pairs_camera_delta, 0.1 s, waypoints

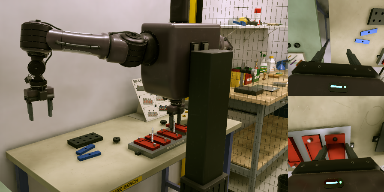R 181 167 1711, -2 97 25, 69 -17 71, 59. L -439 84 1248, -1 97 25, 74 -16 65, 72. Base. Camera 1500, 1 -97 -25

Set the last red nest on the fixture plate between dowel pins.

R: position x=-1 y=+4 z=+2 rotation rx=-0.1 ry=-0.4 rz=-0.7 grip=-10 | L: position x=+0 y=+0 z=+0 rotation rx=+0.0 ry=+0.2 rz=+0.1 | base forward=+0 left=+0 turn_left=+0.0
